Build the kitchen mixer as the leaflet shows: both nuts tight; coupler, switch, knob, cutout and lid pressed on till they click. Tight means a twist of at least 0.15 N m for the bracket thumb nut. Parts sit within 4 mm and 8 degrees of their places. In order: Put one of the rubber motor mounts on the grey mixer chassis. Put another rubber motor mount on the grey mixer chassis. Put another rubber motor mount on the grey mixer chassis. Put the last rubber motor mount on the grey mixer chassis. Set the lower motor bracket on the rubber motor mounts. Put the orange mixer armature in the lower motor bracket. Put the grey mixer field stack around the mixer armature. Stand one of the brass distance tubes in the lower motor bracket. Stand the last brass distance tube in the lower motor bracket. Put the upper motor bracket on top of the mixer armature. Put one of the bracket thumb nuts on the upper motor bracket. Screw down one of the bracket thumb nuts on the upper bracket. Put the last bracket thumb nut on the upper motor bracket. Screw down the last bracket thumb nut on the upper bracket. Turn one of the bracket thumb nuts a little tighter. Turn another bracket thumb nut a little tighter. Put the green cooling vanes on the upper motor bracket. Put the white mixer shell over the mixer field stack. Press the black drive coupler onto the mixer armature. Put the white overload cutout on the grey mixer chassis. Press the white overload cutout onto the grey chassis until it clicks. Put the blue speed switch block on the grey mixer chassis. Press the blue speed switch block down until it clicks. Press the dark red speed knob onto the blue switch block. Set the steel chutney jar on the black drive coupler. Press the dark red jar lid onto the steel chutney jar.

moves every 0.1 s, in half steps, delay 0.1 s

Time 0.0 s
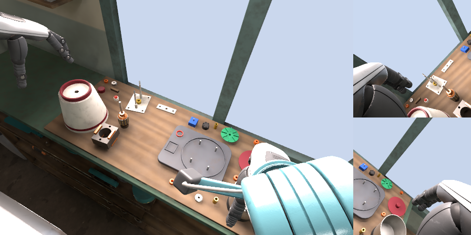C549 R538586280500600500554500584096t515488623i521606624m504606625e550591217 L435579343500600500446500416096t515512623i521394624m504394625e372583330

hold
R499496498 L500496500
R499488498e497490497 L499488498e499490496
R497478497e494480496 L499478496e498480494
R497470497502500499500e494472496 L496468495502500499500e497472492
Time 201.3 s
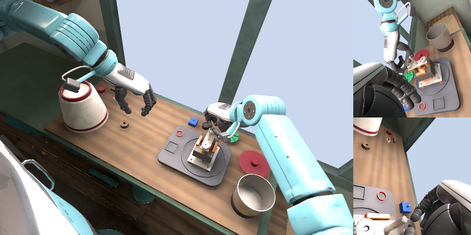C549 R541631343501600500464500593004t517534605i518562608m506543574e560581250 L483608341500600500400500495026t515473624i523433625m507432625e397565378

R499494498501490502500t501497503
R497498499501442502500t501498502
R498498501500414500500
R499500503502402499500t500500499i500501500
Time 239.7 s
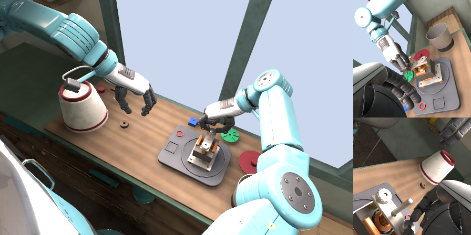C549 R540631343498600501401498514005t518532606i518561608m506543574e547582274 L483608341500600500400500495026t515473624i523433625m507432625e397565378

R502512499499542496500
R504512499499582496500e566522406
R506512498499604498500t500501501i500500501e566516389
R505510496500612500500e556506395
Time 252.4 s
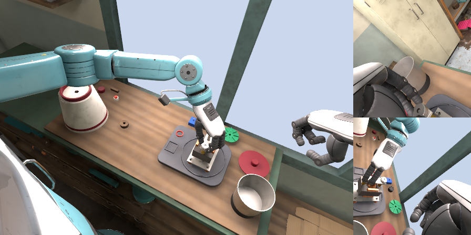C549 R577593304500600500469500595005t518533606i518561608m506543574e565567218 L534629329503600497430504571016t516470624i523437626m505443625e447585356

L497500499499418503500t501501500i500498500m500498500
L499502498498414501500t501502500i500497500m500498500e479510513
L502502499499420498500t501504500i500497500m500497499
L503500501499450498500
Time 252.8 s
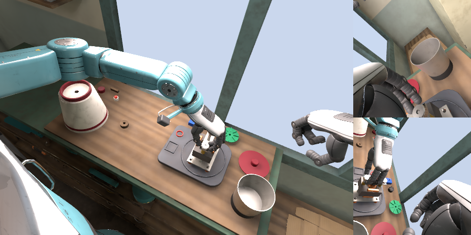C549 R577593303500600500469500595005t518533606i518561608m506543574e565567218 L533629329503600499403503522021t516472624i523434626m505439625e441584361

hold
L500500500500496500500t499499500m500496500
Lt499499500m501496500
hold
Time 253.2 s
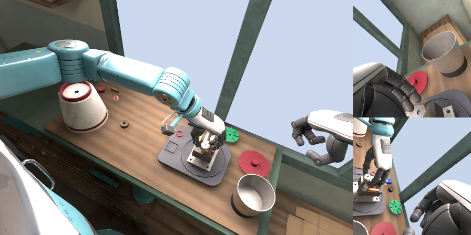C549 R577593304500600500469500595005t518533606i518561608m506543574e565567218 L534629329504600499400504507026t516474624i524432626m505435625e441586361

Li500502500m501499501
Lt499496501i500506500m500504501
L500500500500498500500t499496500
L500500500500500500500t500498500i500507500m500505500
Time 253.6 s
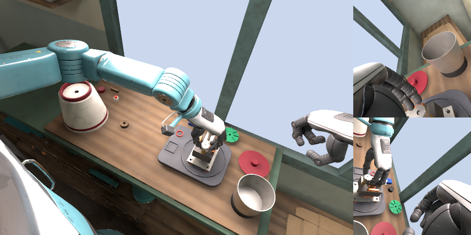C549 R577593304500600500469500595005t518533606i518561608m506543574e565567218 L534629329504600499400504507023t515473625i524436626m506435626e441586361

L500500500500504500500t500501500i500507500m500506500
Li500502500m500505500
L500500500500498500500i500501499m500505500
L498502501500516500500m500506500
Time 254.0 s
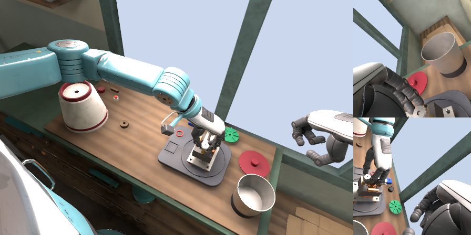C549 R577593303500600500469500595005t518533606i518561608m506543574e565567218 L534629329504600499400504508019t515474625i524439626m506441626e441586361

L497502499501554502500t500491498i499507498m500503498
L497502499501576502500t501481495i498512497m500507496
L497502497500580500500t502473490i497517494m499511493
L495500497497572499500t502473490i497518493m499512494
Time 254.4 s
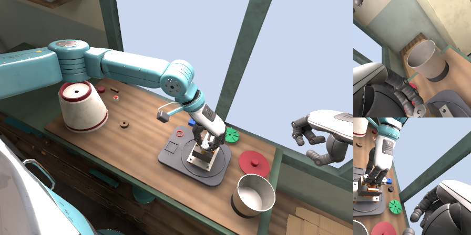C549 R577593304500600500469500595005t518533606i518561608m506543574e565567218 L534629329503600499410503544014t516470624i524439626m506443625e442585360

L494500496498564501500
L494500496500544500500t502476491i496519493
L494500494500522500500t501476491
Lt499476491i495520492m501509495
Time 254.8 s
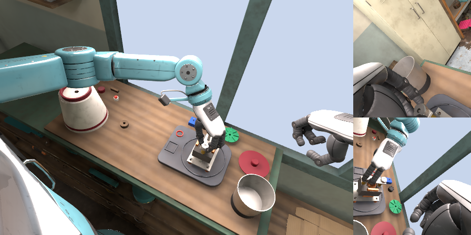C549 R577593304500600500469500595005t518533606i518561608m506543574e565567218 L534629329503600497432505573012t518469624i525439627m505445624e447586356

hold
hold
L494500496t499483494i498515495m500506497
Lt500495499i500505499m500502499
Lt500501500i500499500m499499500
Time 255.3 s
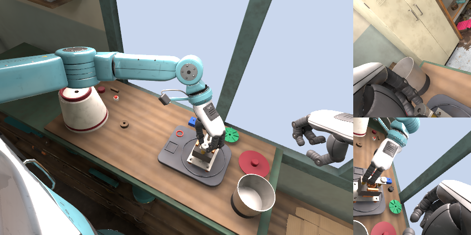C549 R577593304500600500469500595005t518533606i518561608m506543574e565567218 L534629329503600497433505574013t518469624i524438627m505445625e447586355

L494500496501496502500t500501500i499499500m500498500
L497500497501466502500t500502500i499498500m500498500
L497500497501432502500t500502500i499498500m500498500
L497500499500414500500t500506500i500493499m500492500
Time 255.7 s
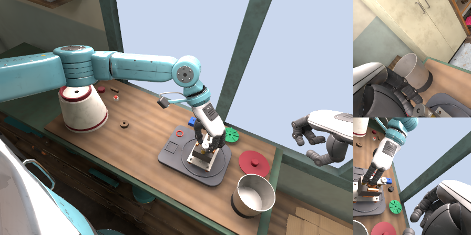C549 R577593304500600500469500595005t518533606i518561608m506543574e565567218 L533629329503600498422503562018t517471624i524435627m505441625e446586357

L499500498498410501500t499505500i500495499m501490500e478500518
L504500499497422499500t498502500i500498499m502491500
L504500499499454498500t498499500i500501499m501497500
hold
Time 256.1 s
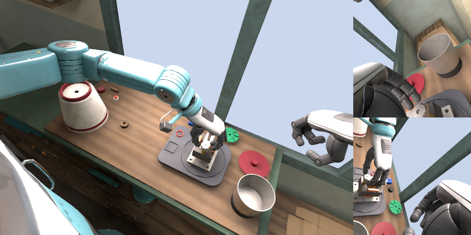C549 R577593303500600500469500595005t518533606i518561608m506543574e565567218 L534629329504600499401504510029t516475624i523431626m506431625e441586361

Li500501500
hold
Lt500499500i500501500m500501500
L500500500500498500500t500496500i500506499m501504500
L500500500500496500500
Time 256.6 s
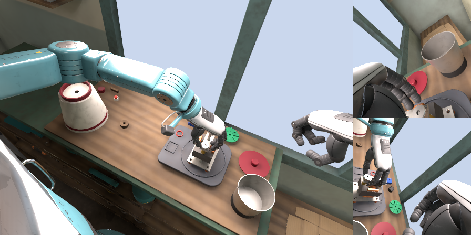C549 R577593304500600500469500595005t518533606i518561608m506543574e565567218 L534629329504600499400504507026t515474624i523433626m506433625e441586361

L500500500500500500500t500499500i500505500m500504500
L500500500500506500500t500501500i500504500m500505500
L500500500500502500500
Lt500501500i501500500m500505500
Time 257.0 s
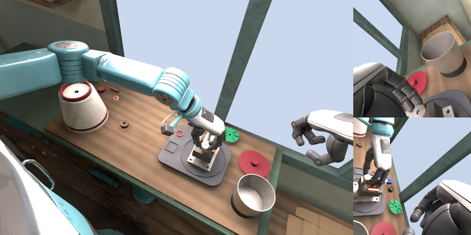C549 R577593304500600500469500595005t518533606i518561608m506543574e565567218 L534629329504600499400504508020t515473624i524438625m507438625e441586361

L500500500500524500500i500499500m500505500
L497500499500560500500m500505500
L497500499500578500500t500491498i499504499m500503498
L497502497500578500500t501481495i499510497m499507496
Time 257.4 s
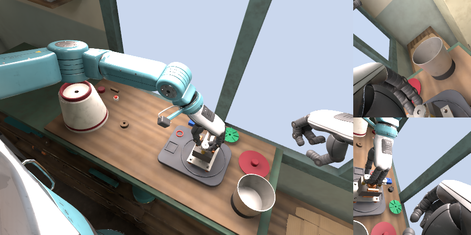C549 R577593304500600500469500595005t518533606i518561608m506543574e565567218 L534629329504600499406504533019t515474624i524437625m507442626e441586361

L496502495498570501500t503473490i498515495m499511493
L494500496498560501500t502476491
L496500493500540500500i497515495
L496500493500518500500i497516494m500510495
